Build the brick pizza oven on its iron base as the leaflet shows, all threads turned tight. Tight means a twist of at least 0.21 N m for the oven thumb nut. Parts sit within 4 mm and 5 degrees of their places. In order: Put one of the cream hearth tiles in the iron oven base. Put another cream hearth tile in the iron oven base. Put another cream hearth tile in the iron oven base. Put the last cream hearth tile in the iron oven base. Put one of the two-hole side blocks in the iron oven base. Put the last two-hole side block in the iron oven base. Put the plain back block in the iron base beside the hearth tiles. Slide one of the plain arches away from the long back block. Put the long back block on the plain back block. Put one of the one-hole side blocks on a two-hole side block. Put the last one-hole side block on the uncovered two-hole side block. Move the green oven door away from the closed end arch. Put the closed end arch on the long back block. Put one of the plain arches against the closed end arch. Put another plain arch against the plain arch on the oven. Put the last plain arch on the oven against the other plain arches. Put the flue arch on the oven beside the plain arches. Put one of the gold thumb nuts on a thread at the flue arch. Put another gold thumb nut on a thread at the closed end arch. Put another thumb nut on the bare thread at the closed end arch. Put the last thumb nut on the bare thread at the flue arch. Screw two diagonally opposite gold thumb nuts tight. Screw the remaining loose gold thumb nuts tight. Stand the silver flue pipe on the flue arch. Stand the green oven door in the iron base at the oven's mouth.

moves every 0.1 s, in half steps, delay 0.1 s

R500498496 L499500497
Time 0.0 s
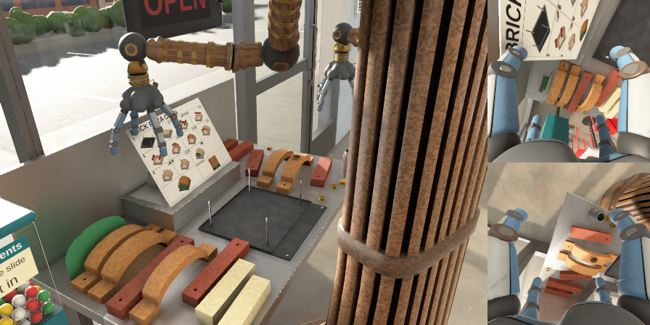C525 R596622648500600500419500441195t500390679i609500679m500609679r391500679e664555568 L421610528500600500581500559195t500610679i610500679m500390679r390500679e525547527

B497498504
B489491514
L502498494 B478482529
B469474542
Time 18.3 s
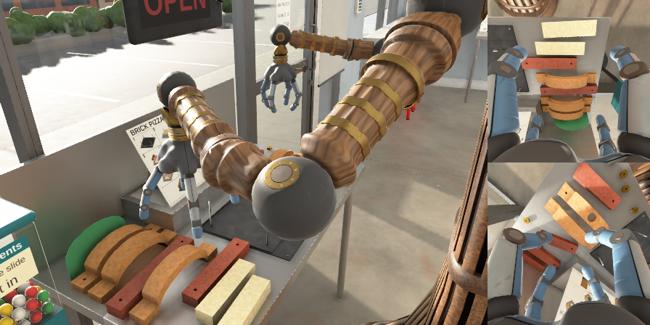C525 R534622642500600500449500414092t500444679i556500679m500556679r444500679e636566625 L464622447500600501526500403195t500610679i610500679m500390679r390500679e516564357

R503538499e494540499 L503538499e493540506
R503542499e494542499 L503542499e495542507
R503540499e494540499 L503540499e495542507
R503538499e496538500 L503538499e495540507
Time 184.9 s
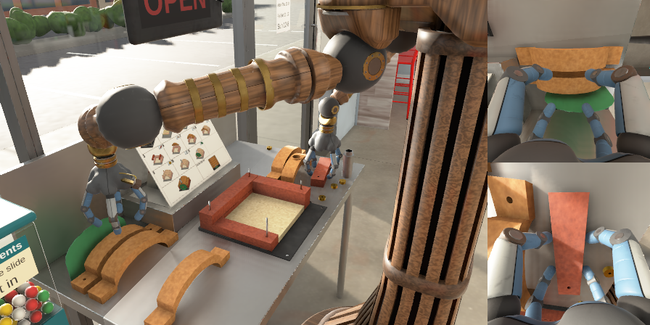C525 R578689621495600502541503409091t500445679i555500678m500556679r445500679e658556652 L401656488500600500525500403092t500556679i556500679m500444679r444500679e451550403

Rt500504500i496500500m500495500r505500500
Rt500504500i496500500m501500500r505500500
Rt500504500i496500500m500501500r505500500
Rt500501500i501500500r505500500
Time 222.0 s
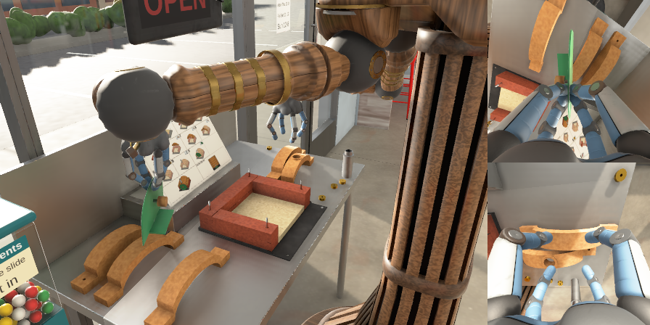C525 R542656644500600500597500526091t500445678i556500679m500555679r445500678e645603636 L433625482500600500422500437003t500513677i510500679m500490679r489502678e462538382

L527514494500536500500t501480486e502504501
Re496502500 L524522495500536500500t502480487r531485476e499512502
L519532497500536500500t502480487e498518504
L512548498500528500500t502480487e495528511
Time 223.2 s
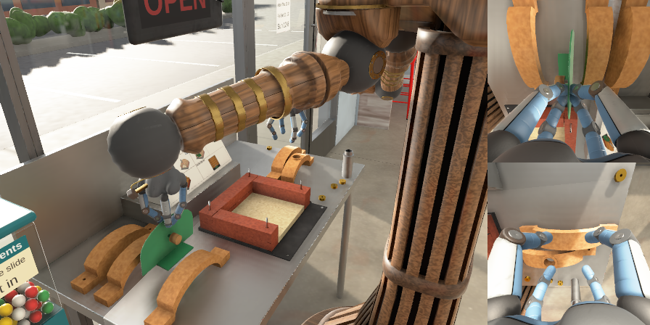C525 R542656644500600500597500526091t500445678i556500679m500555679r445500678e645603635 L439655481500600500403500475003t500513677i510500679m500490679r489501678e462554384

Lt502481487r530484477
Lt502481487
Lt502481487
L501494498t502481488
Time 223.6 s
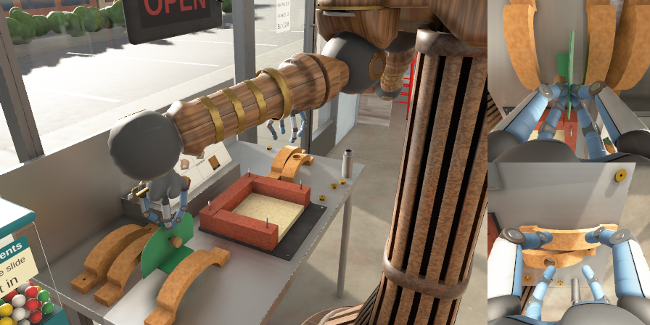C525 R542656644500600500597500526091t500445678i556500679m500555679r445500678e645604636 L439657481500600500403500475003t500513677i510500679m500490679r489501678e462555384

L501498498500498496500t502481488
L503502499498498490500t502481488r530483477
L503504499498498490500t502481488
L501506498497498492500t502481487
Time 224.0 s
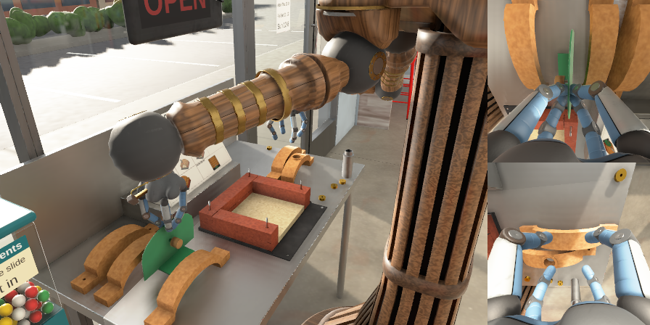C525 R542656644500600500597500526091t500445678i556500679m500555679r445500678e645604636 L439659481505600499404504474003t500513677i510500679m500490679r489501678e461556386

L502510496498498495500t502481487
L503512497t502481487
L503512499t502482487
L502516501t502486491i466503474m502532476r525491483
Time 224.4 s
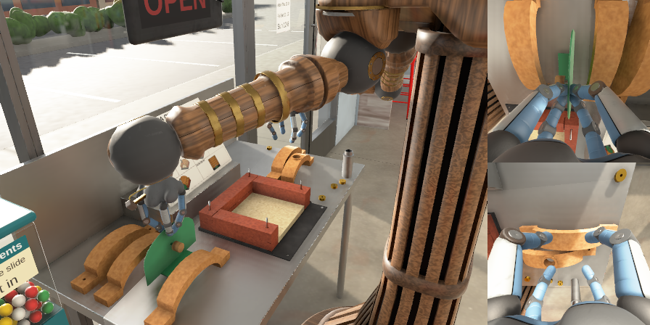C525 R542656644500600500597500526091t500445678i556500679m500555679r445500678e645604636 L439662481508600498404507472003t500513677i510500679m500490679r489501678e461558387

L502510501t501495497i487501492m501512493r508496495
Lt500501500i501500500m500499500r499500500
Lt500501500i501500500m500499500r499499500
Lt500501500i501500500m500498500r498499500
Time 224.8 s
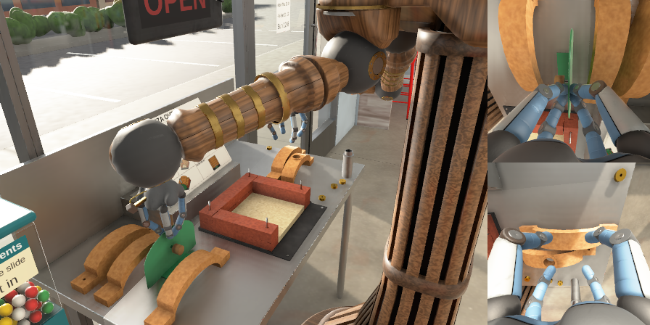C525 R542656644500600500597500526091t500445678i556500679m500555679r445500678e645604636 L439664481508600498404507472006t500514678i511500679m500489679r488502678e461560387

Lt500501499i501500499m500498499
Lt500505500i506500499m500494499r493498500
Lt500513501i513500500m500487500r486497500
Lt500517501i514500500m500487500r483496500
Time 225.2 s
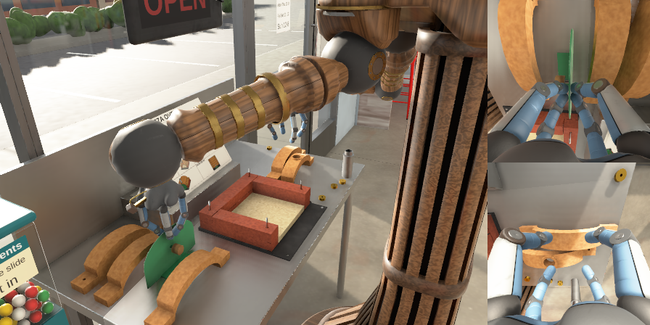C525 R542656644500600500597500526091t500445678i556500679m500555679r445500678e645604636 L439665481508600498404507472020t500521678i517500679m500482678r481502678e461560387

hold
Lt500502500r496500501
Lt500496500r501501501
Lt500495500
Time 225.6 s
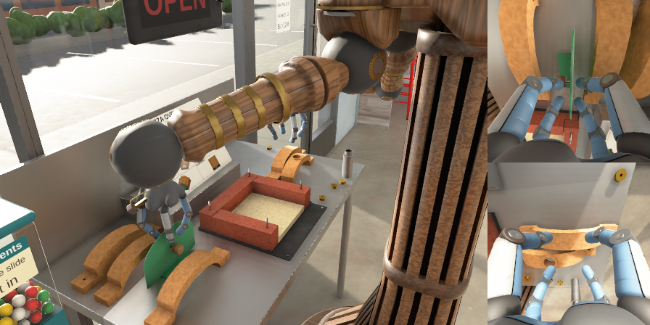C525 R542656644500600500597500526091t500445678i556500679m500555679r445500678e645604636 L439665481508600498404507472038t500531679i527500679m500473679r470500679e461560387

hold
hold
hold
L503476499
L501456498t500503500i504500500m500496500r497500500
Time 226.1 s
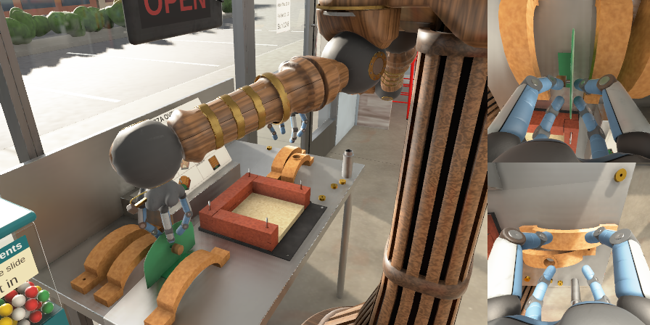C525 R542656644500600500597500526091t500445678i556500679m500555679r445500678e645604636 L439665481508600498404507472035t500528678i527500679m500473679r472500679e461560387

L489452500t500509500i509500500m500491500r492500500e492468503
L476460505t500514500i514500500m500486500r486500500
L451470512501502503500t500516500i517500500m500483500r483500500
L428478517t500517500i518500500m500481500r482500500
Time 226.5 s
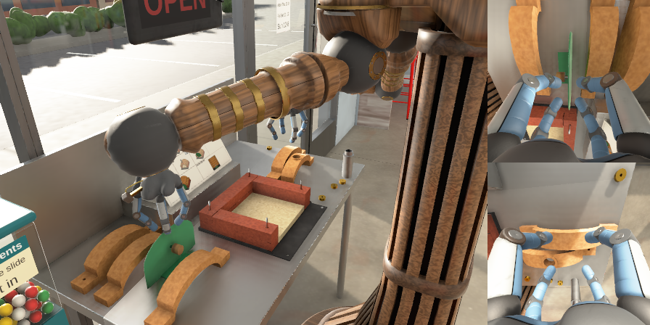C525 R542656644500600500597500526091t500445678i556500679m500555679r445500678e645604636 L435655482507600498404507472057t500539679i538500679m500462679r462500679e459553388

L413486521500500504500t500514500i515500500m500485500r485500500
L404494522501500507500m500490500e475500548
L400502520501502507500e477502549
L402510521501502507500e476508555
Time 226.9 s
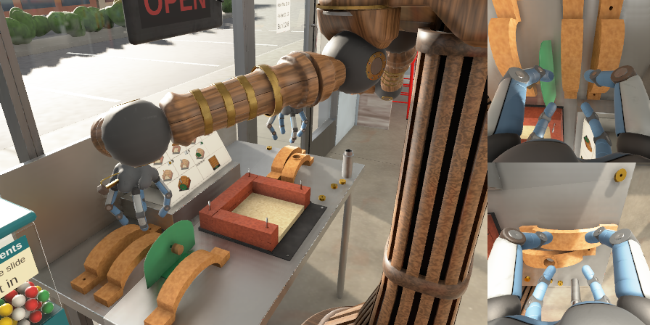C525 R542656644500600500597500526091t500445678i556500679m500555679r445500678e645604636 L418653486505600499404504473089t500555679i554500679m500446679r446500679e456553395

L413532521501500507500e480522557
L428548517501500507500e486536553
L455552509e492534540
L480546502
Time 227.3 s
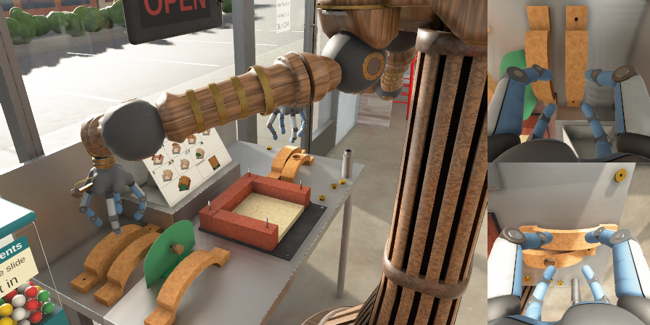C525 R542656644500600500597500526091t500445678i556500679m500555679r445500678e645604635 L398659490502600499403502474092t500556679i555500679m500444679r445500679e451557407

L496528498
hold
hold
hold
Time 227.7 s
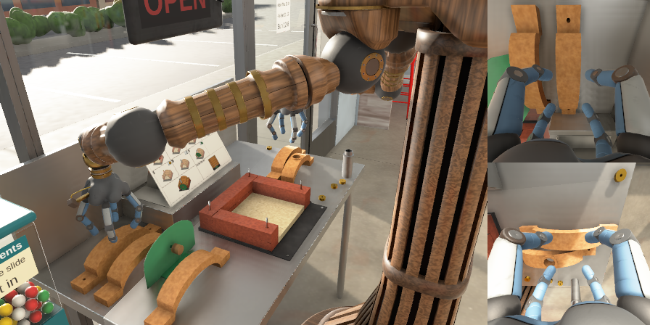C525 R542656644500600500597500526091t500445678i556500679m500555679r445500678e645604636 L395665491501600500403500474092t500556679i555500679m500444679r445500679e451561409

L502516501
L503532499501500503500
L504536500
L503530497
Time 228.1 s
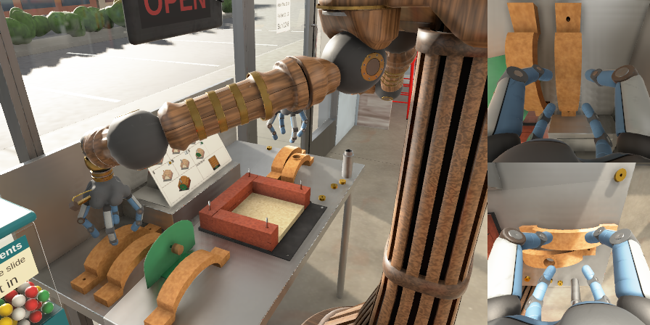C525 R542656644500600500597500526091t500445678i556500679m500555679r445500678e645604636 L395669491500600500403500474092t500556679i555500679m500444679r445500679e451563410

L503526499
L503522499e498510514
L503512499
hold
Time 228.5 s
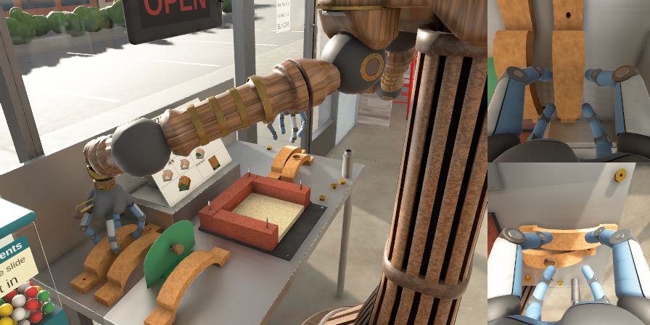C525 R542656644500600500597500526091t500445678i556500679m500555679r445500678e645604635 L395676491499600500403499474092t500556679i555500679m500444679r445500679e452567411

hold
Lt500496500i495500500m500505500r505500500
hold
Lt500496500r505500500
Lt500496500i495500500m500504500r505500500
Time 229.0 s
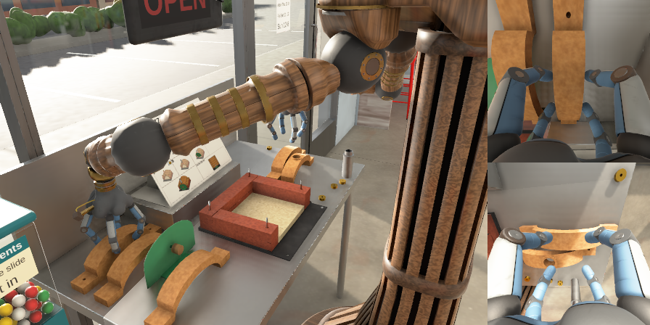C525 R542656644500600500597500526091t500445678i556500679m500555679r445500678e645604635 L395676491499600500403499474086t500553679i552500679m500447679r448500679e452567411

Lt500496500i495500500m500504500r505500500
Lt500499500i500501500m500500501r501500500
Lt500491497i486500495m500514496r515500495
Lt500480493i471500489m500529489r530500488
Lt500472488i460501481m499539481r540499481
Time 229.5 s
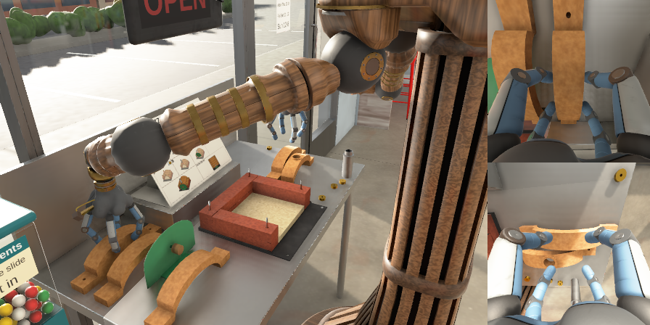C525 R542656644500600500597500526091t500445678i556500679m500555679r445500678e645604635 L395676491499600500403499474075t500548678i547498678m502453678r454502678e452567411

Lt500474489i464503483m497536483r536497483
L503486499i466506484m495534484r533494484
L503466499i466507485m494533485r532494485
L500436500i466508485r533493485
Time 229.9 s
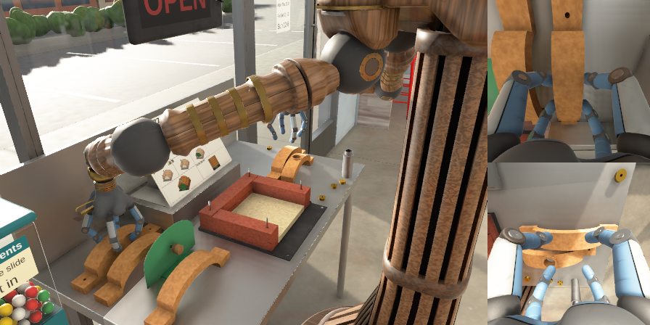C525 R542656644500600500597500526091t500445678i556500679m500555679r445500678e645604635 L395675491500600500403500474071t500546677i544496677m504456677r457504677e452566410

L500404500t500476490i466504484m496533484r534496484
L504376500e490440489
L509370499e492438488
L516378498e494438489
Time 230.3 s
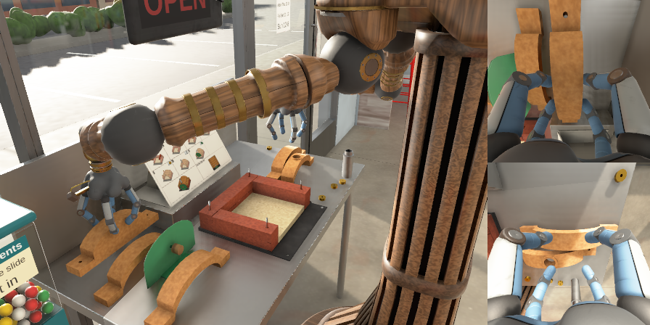C525 R542656644500600500597500526091t500445678i556500679m500555679r445500678e645604635 L395657491499600500403499474068t500544677i543493677m505457677r459506677e451558407

L529386499e497438486
L547396496e502444479
L567410492e511454470
Re494494504 L585432489e514466467
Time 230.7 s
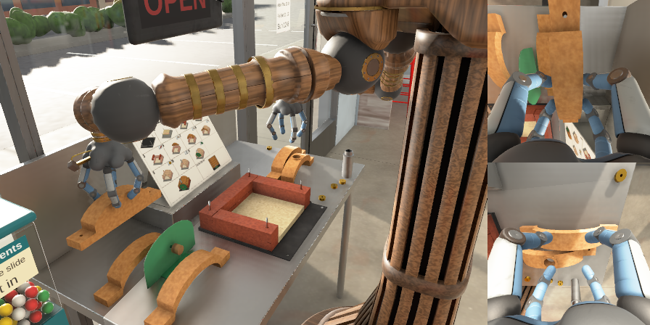C525 R542656644500600500597500526091t500445678i556500679m500555679r445500678e645604636 L403636490499600500403499474067t500545677i543493677m505458677r459507677e452545400

L597454487e514472467
L605476493e516488472
L605480504e510490482
L603488518e499494502
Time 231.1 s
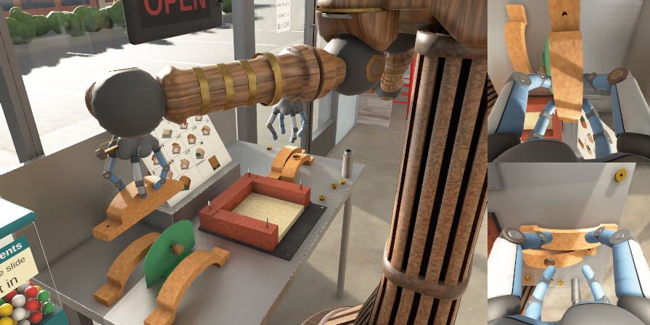C525 R542656644500600500597500526091t500445678i556500679m500555679r445500678e645604636 L424629488498600500403498474067t500544677i543493677m505458677r459507677e457540391

L599492534e489500519
L593490553e478500541
L585488567e471500557
L573486577e467506573
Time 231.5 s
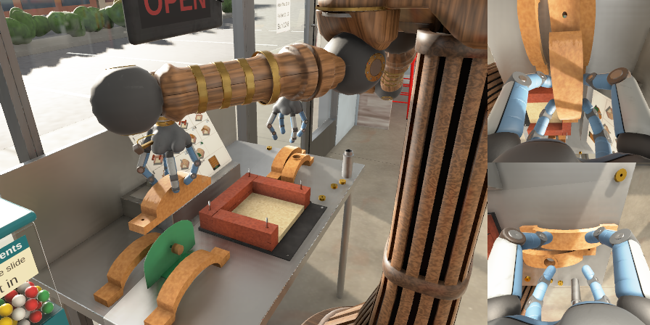C525 R542656644500600500597500526091t500445678i556500679m500555679r445500678e645604636 L445630497499600500403499474067t500544677i543493677m505457677r459507677e455539393

L566486585e465508587
Re497498501 L560488589501500498500e466514594
L557488590e471512598
L553488590e476512603
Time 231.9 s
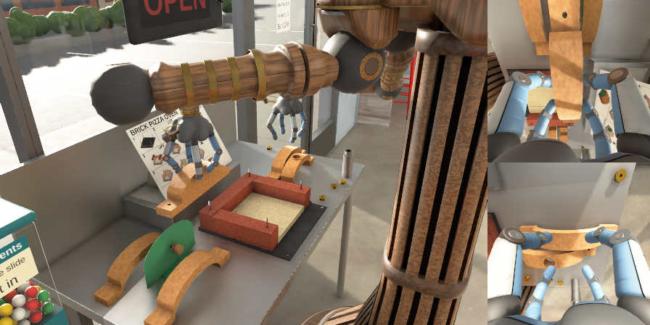C525 R542656644500600500597500526091t500445678i556500679m500555679r445500678e645603636 L460630519499600500403499474067t500544677i543493677m505457677r459507677e446542417

L551488589e480504602
L554494588501502498500e486516603
L553496590e492516605
L552506587e498518606
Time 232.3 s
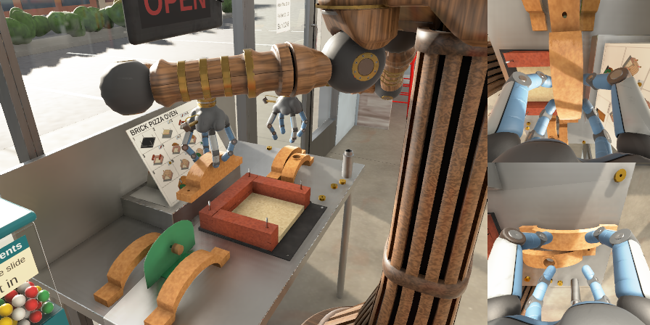C525 R542656644500600500597500526091t500445678i556500679m500555679r445500678e645603636 L471631539500600499403500475067t500544677i543493677m505458677r459507677e443546440

L549512584e504520602
L544524571e509528586
L532532553e509526565
L520532530e509524541
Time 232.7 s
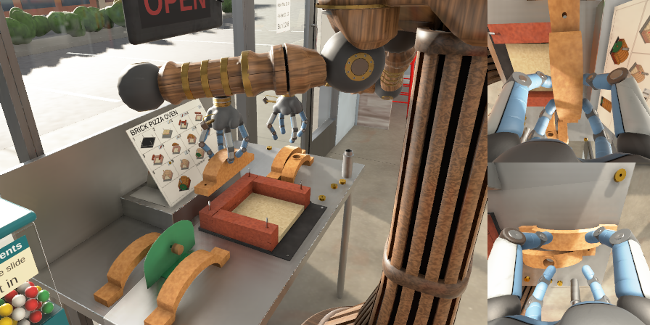C525 R542656645500600500597500526091t500445678i556500679m500555679r445500678e645603636 L480639556500600499403500475067t500544677i543493677m505458677r459507677e445552460

L510528511e507522520
L502514501e503512508
L500500496e501504503
Le500500500
